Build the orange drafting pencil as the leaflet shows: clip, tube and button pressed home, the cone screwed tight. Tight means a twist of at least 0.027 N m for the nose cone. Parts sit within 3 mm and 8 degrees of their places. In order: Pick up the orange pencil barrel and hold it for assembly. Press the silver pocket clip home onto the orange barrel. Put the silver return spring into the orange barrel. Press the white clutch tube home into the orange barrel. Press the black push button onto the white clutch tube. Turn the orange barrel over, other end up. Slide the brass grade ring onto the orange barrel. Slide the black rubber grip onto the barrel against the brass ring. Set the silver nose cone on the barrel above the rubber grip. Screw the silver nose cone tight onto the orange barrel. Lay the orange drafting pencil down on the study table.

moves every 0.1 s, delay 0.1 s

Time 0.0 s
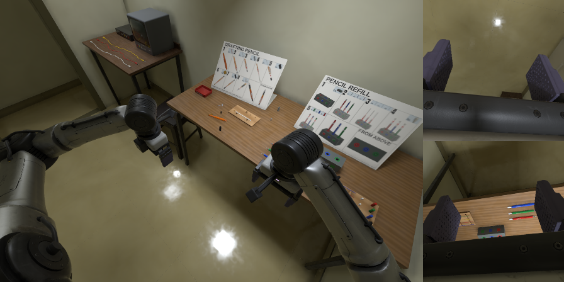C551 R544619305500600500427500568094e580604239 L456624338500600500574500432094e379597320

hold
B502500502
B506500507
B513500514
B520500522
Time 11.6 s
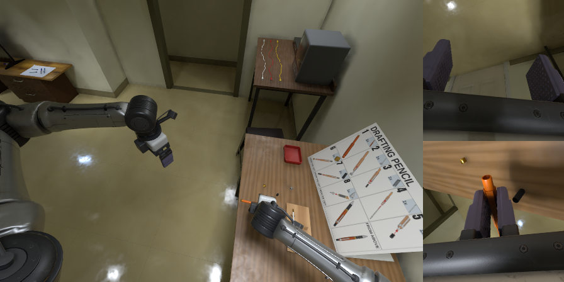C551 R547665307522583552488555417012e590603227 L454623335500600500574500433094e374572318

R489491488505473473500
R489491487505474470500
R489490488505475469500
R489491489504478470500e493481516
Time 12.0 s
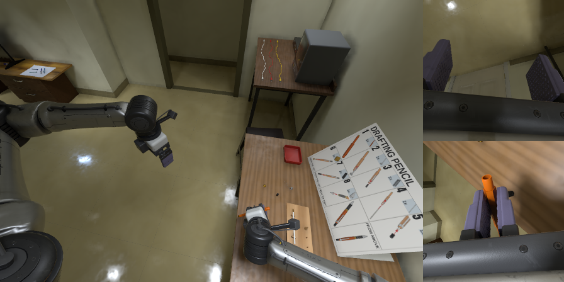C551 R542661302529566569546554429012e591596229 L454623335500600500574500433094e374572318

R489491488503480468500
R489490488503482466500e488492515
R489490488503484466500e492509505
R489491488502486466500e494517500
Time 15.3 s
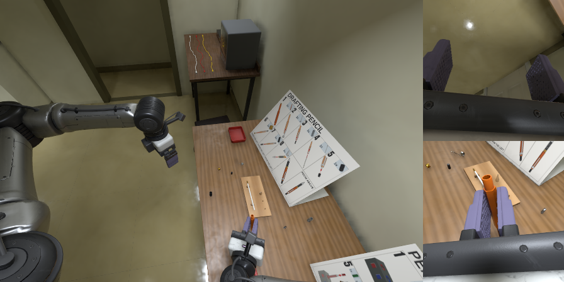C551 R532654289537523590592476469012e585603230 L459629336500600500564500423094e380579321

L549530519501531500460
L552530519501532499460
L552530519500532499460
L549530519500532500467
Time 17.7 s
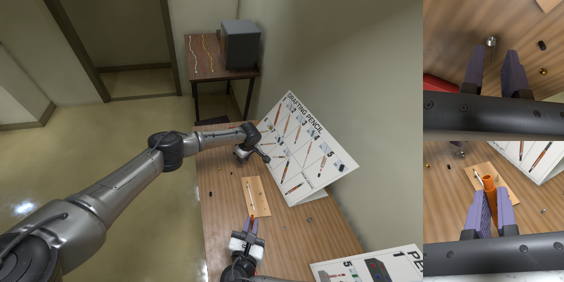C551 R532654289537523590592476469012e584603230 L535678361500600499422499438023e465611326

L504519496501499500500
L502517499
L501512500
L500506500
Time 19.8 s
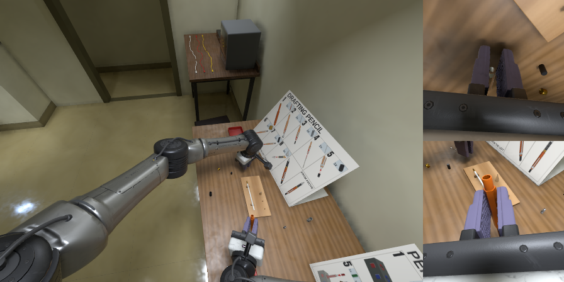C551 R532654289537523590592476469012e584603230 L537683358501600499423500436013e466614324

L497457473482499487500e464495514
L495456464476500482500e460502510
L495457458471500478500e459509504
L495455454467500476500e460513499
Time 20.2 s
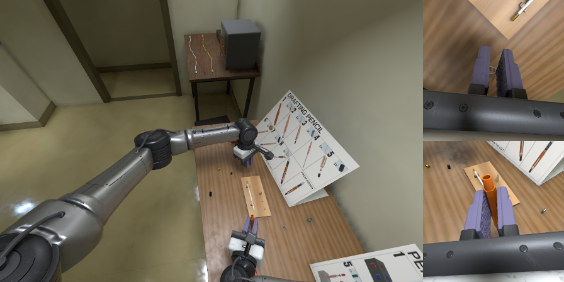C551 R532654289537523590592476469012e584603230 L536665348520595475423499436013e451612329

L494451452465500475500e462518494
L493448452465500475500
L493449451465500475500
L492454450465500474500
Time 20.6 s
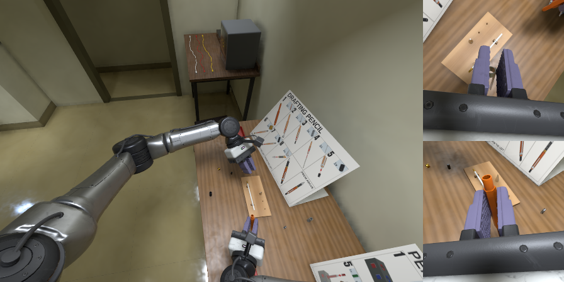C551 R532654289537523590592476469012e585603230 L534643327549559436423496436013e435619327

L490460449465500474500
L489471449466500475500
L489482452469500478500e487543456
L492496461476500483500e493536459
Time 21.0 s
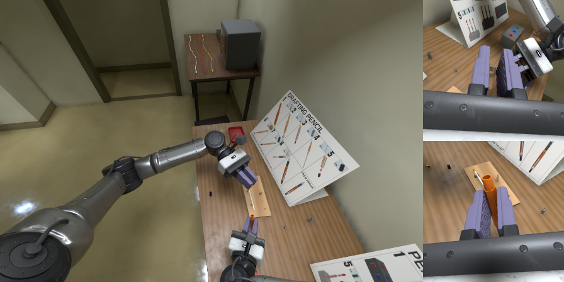C551 R532654289537523590592476469012e585603230 L530626305561501421421494439013e425635314

L496507473483500488500e499529465
L501517483490500493500e503521475
L504524491496500497500e505512484
L505524496
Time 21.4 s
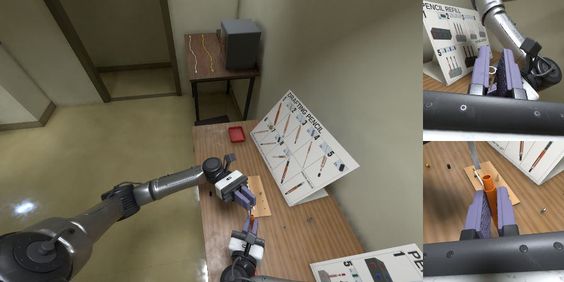C551 R532654288537523590592476469012e585603230 L528628292558468425420493441013e424648300

L505521497
L504516498
L502510498
L501505499
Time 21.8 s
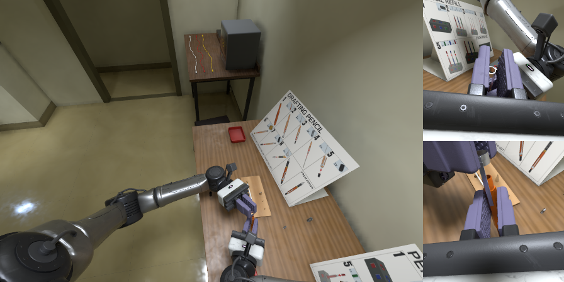C551 R532654289537523590592476469012e584603230 L530637290558467425420494441013e427650296

hold
hold
hold
L501501501500499500500
L501504501500498500500
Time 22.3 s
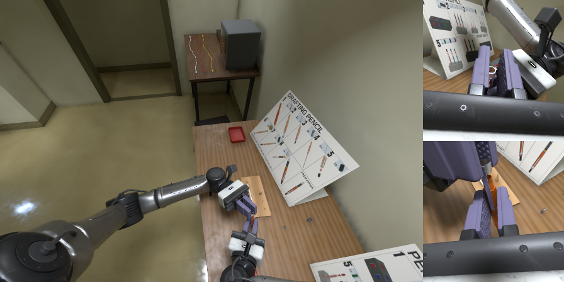C551 R532654289537523590592476469012e584603230 L530639290558467425420494441013e427651296

L501505501500497501500
L501504501500497501500
L501502500
L501501500
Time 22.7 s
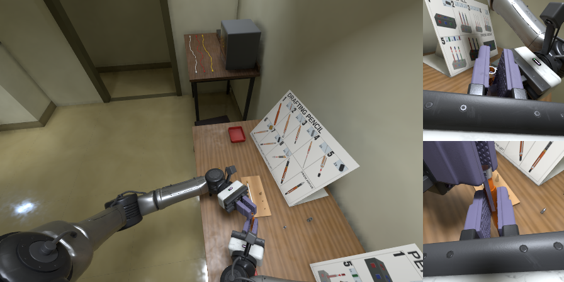C551 R532654289537523590592476469012e584603230 L530641291561468428422493438013e426651294

L500501500
L500502499
L500504499
L501505498
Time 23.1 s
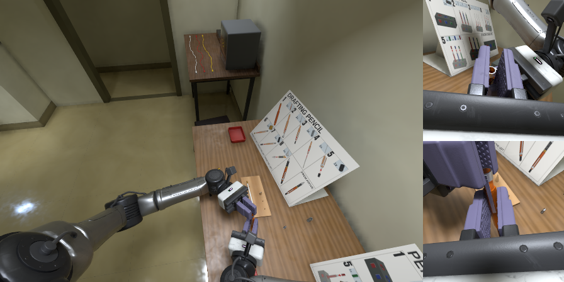C551 R532654289537523590592476469012e584603230 L530641290561468428422493437013e426652294

L501505498
L501505498
L501506498
L501505499
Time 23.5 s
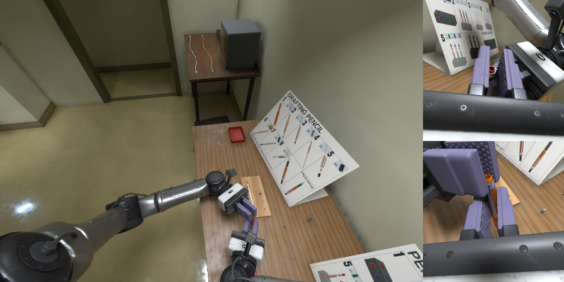C551 R532654288537523590592476469012e584603230 L531643290561468428422493438013e427652293

L500503499500500500500
L500502499
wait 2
L500500500
L500499500500500500514
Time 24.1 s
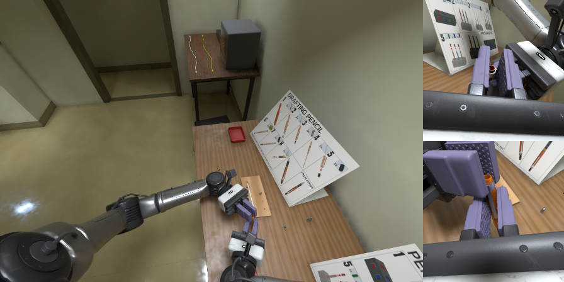C551 R532654288537523590592476469012e584603230 L531644289561467428422493438013e427653293

L500499500500500500508
hold
L500500500
L500499501
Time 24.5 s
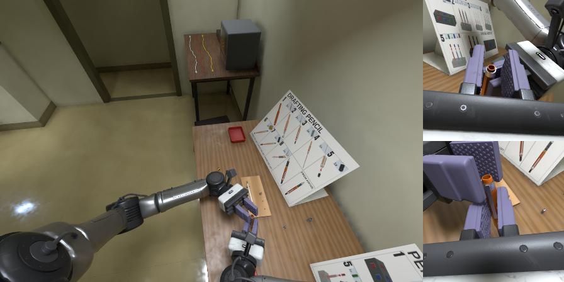C551 R532654289537523590592476469012e584603230 L531644289561467428422493438027e427653293

L499495502
L499490503501500500500e496495508
L501484505503500502500
L506480506506500505500
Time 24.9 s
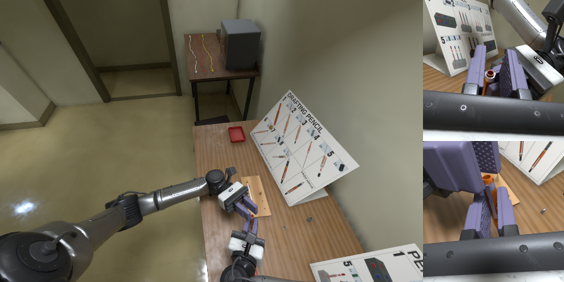C551 R532654289537523590592476469012e584603230 L531641290561467428422493438021e427652294

L516484503513500511500
L526491499519500516497
L534502496525500521500
L538513494530500525500
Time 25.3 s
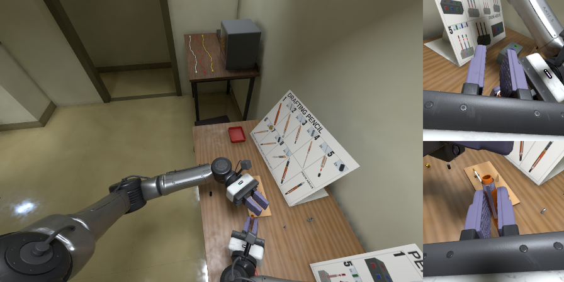C551 R532654289537523590592476469012e585603230 L537635291564491424423492437021e429644305

L537523496533500527500
L533531498533500527500e545458530
L528537499533499527500
L524541500533499527500
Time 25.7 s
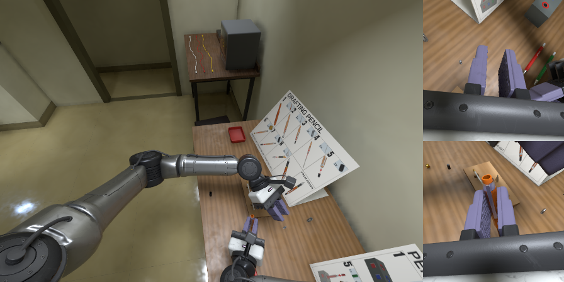C551 R532654289537523590592476468012e584603230 L555647289552557436426493433018e446627321

L523542500533500527500
L523540501532500526500
L521536501530500524500
L518530501526500521500
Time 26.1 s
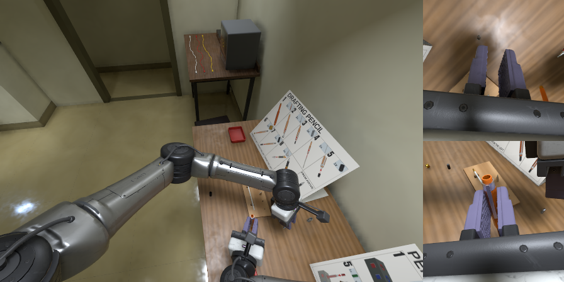C551 R532654289537523590592476468012e584603230 L565665290521594474428497431018e472616320

L513521501520499516500
L507513500512500510500
L502507500506500505500
L500502500
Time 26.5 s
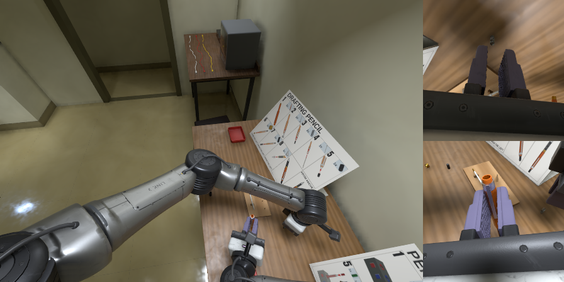C551 R532654289537523590592476469012e584603230 L570673290501600499428500430018e491612310

hold
hold
L501504498499500500497
L502510498
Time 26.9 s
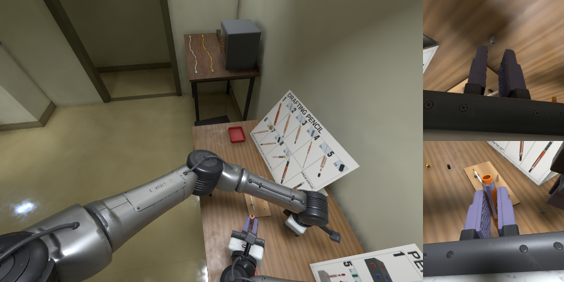C551 R532654289537523590592476469012e584603230 L570673290500600500429500430018e492612310

L503517497
L503521497
L501521498
L501517499
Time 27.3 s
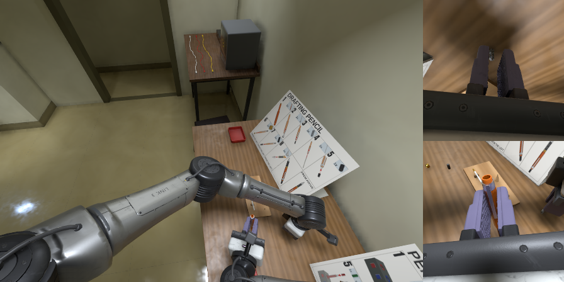C551 R532654289537523590592476469012e584603230 L571681289500600499429499430015e493615306

L500512500
L500507500
hold
hold
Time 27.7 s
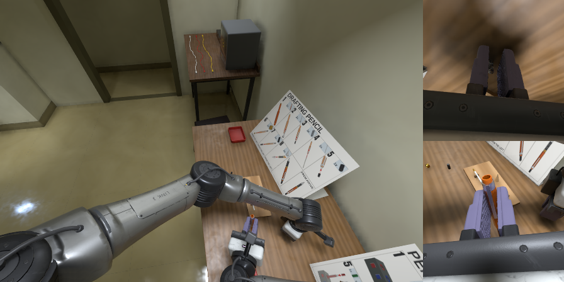C551 R532654289537523590592476469012e584603230 L571686289500600500429500430015e494617304

L500500500500500500485
hold
hold
hold
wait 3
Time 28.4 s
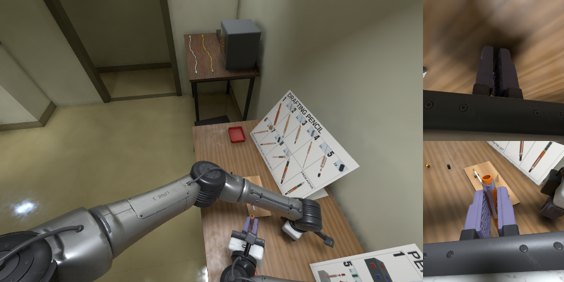C551 R532654289537523590592476469012e584603230 L571686289500600500429500430006e494617304

hold
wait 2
L500496500
L500490500
L499480501e498489510
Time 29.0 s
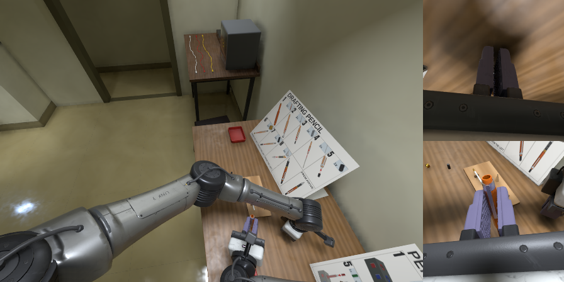C551 R532654289537523590592476469012e584603230 L571684289500600500429500430005e494617304

L497471501499498500500e495485515
L492462502497495499500
L487457501496492499500
L481454502494488498500
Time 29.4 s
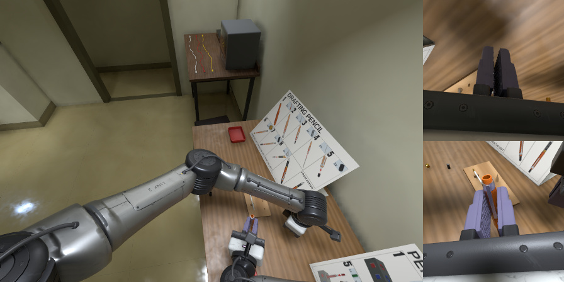C551 R532654289537523590592476469012e584603230 L568670289502600497433499426005e491612310

L477452502492485498500
L475452503491484499500
L473452503491484499500e471487523
L467458503490483499500
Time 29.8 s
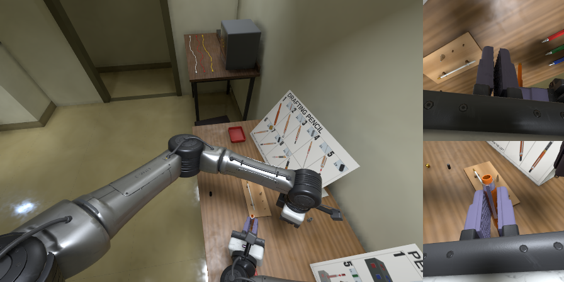C551 R532654289537523590592476469012e585603230 L558649290507599487451492413005e480607321

L461466504489482500500
L458479504489484500500
L459492503491486500500
L466502502493489501500
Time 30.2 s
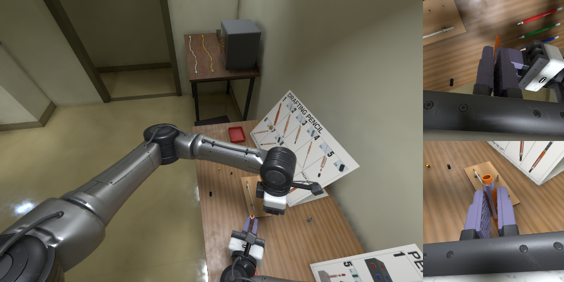C551 R532654289537523590592476469012e585603230 L542636292513596475473479406006e462605330

L476508500494492501500
L488512498
L497513497
L501510497
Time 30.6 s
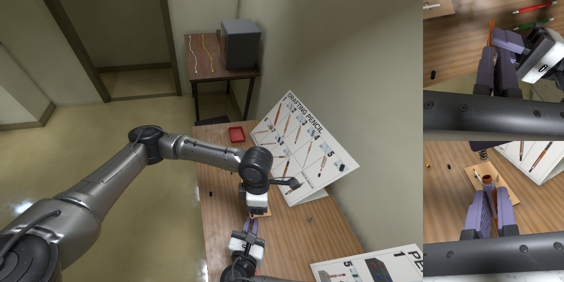C551 R532654289537523590592476469012e585603230 L533640291515594470482473405006e450608331

L501505498500499500500
L500502499
L500501500500500500500
hold
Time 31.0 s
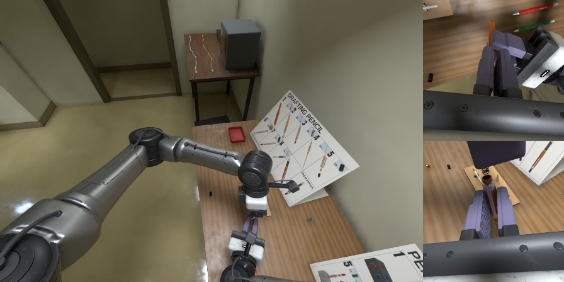C551 R532654289537523590592476469012e584603230 L533642291515594470483473405005e450610331

hold
hold
L500502500
L500503499
hold
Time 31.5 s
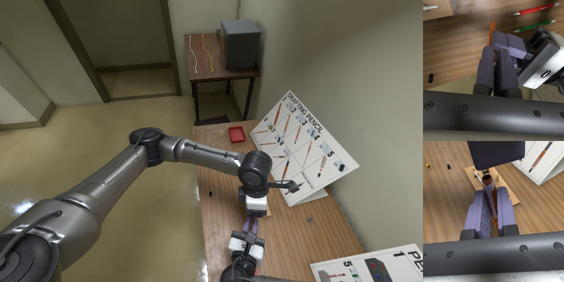C551 R532654289537523590592476469012e584603230 L533642291515594470483473405005e450610331

L500501500
L500501500
L500501500
hold
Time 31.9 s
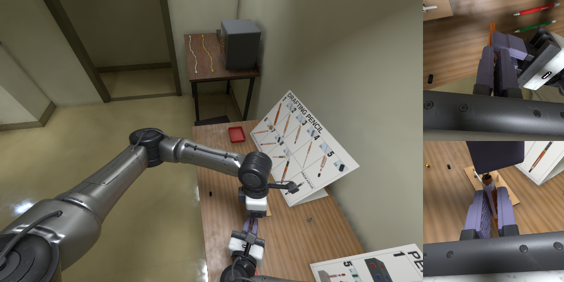C551 R532654289537523590592476469012e584603230 L533643291515594470483473405005e450610330

L500501500
L501503499
L501505498
L501504498
hold
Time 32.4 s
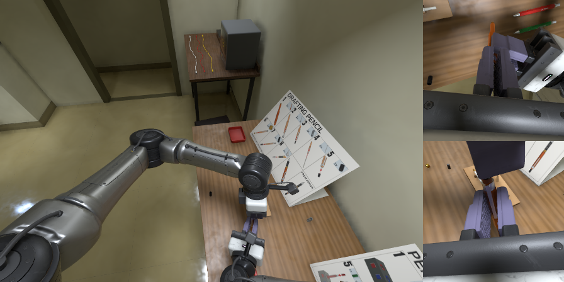C551 R532654289537523590592476469012e584603230 L533644290515594470483473405005e450611330

hold
L500500501500500500514
L500500500500500500508
hold
hold
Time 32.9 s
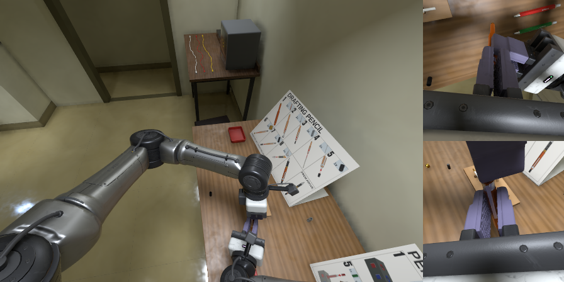C551 R532654289537523590592476469012e584603230 L533645290515594470483473405008e450611330

L500499501
L499496502
L499492505500501500500
L500488514502506499500
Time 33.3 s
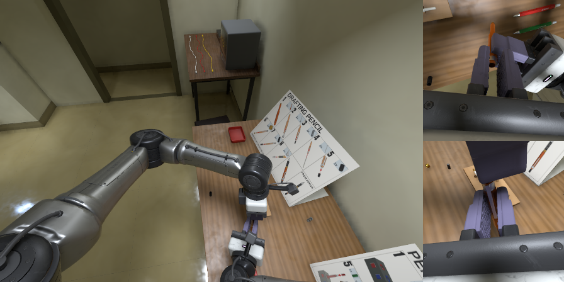C551 R532654289537523590592476469012e584603230 L533644290515594470483473405013e450611330

L501486525505512498526
L503492538508521497500
L505501547510529496500
L506515549512534497500
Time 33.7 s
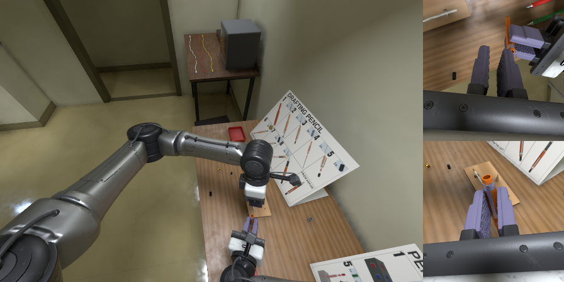C551 R532654289537523590592476469012e584603230 L534639301512596474464480409013e450605333

L506529546513536497500
L506542541512538498500
L505549538511539499500e511504496
L504549534511536500500e513506495
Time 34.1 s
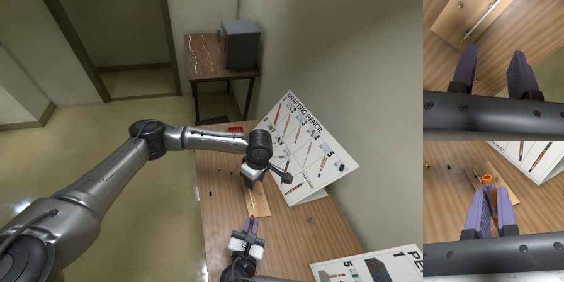C551 R532654289537523590592476469012e584603230 L536651321506599486421496439039e452604333

L504544530510532501500e513507494
L503533521507524501500
L502521513504515501500
L501511506503507500500
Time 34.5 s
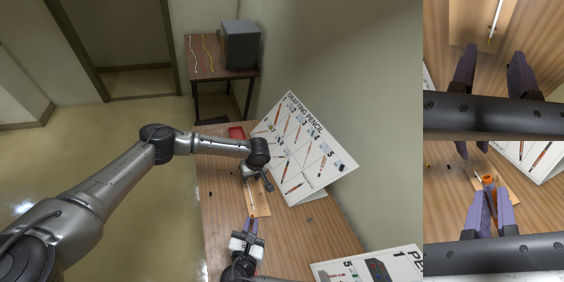C551 R532654288537523590592476469012e584603230 L538669334500600498402500482039e458606330

L500504502501502500500
hold
hold
L500504503501500500472
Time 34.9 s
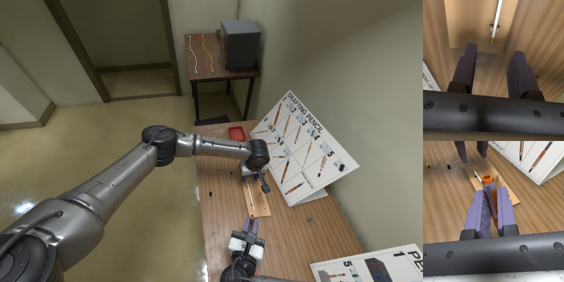C551 R532654289537523590592476469012e584603230 L538672336500600499401500488039e459607330

L500510507
L499518510
L499524511
L499526508
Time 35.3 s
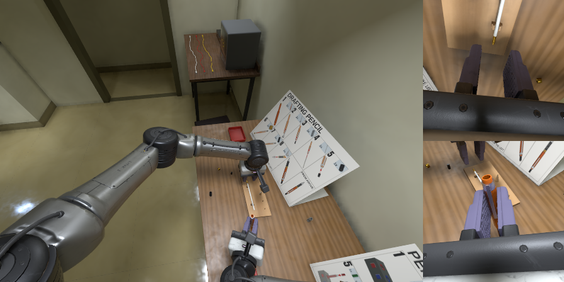C551 R532654289537523590592476469012e584603230 L538676339500600500401500488025e460609329

L499523505
L500516502
L500509500
L500503500
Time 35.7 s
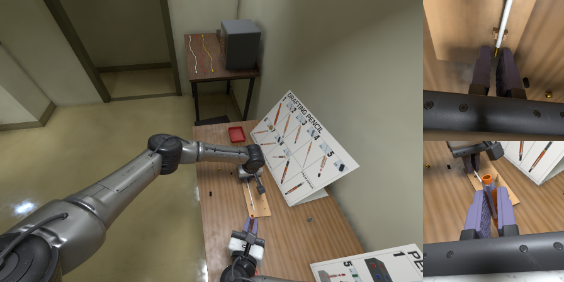C551 R532654289537523590592476469012e584603230 L537686341500600500401500488011e462613326

hold
L500503500500500500488
hold
hold
hold
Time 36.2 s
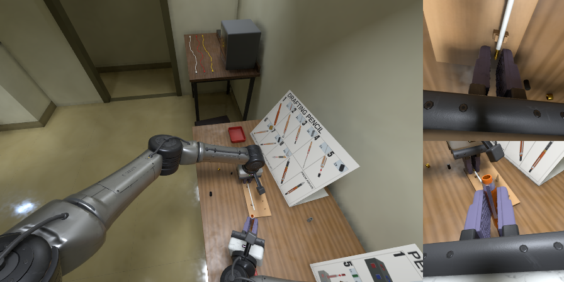C551 R532654289537523590592476469012e584603230 L537686341500600500401500488010e462613326

hold
hold
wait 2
L499506497
L498509494
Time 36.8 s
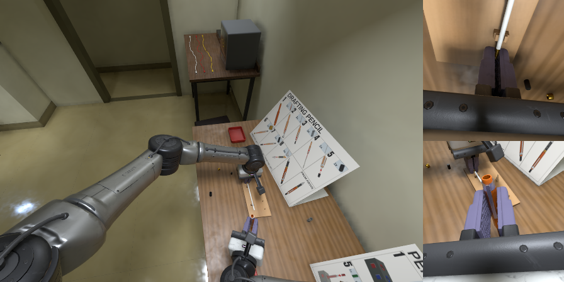C551 R532654289537523590592476469012e584603230 L537686341500600500401500488003e462613326

L497512492502500500500
L496515491504500500500
L496514490509500501500
L496513490515500502500
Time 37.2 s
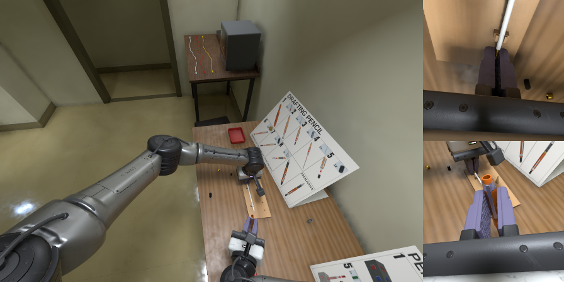C551 R532654289537523590592476468012e584603230 L537686341500600504401501488003e461614325

L496513490517500503500
L496513490517500503500
L496513490517501503500
L496513489517501503500e509503496
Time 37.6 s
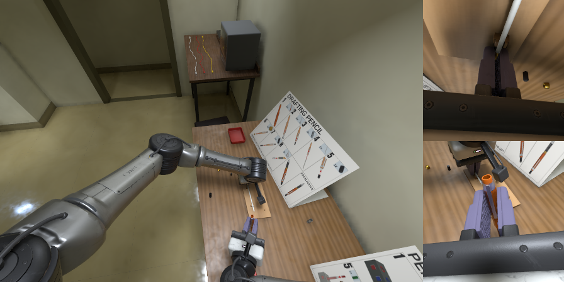C551 R532654289537523590592476468012e584603230 L537685341497595530401501488003e462613326

L496513489516500503500
L496514489514500502500
L496514489508500502500
L497514491
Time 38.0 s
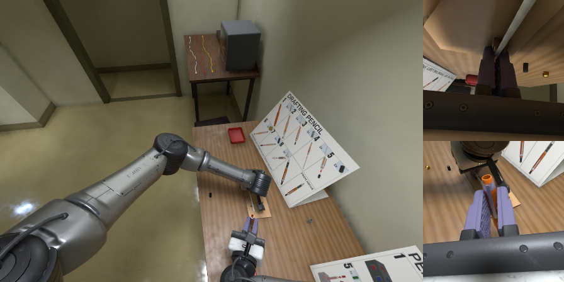C551 R532654289537523590592476468012e584603230 L537684340495585552401501488003e465612325

L498508495
L500502499
L500500499
L500500499500500500500
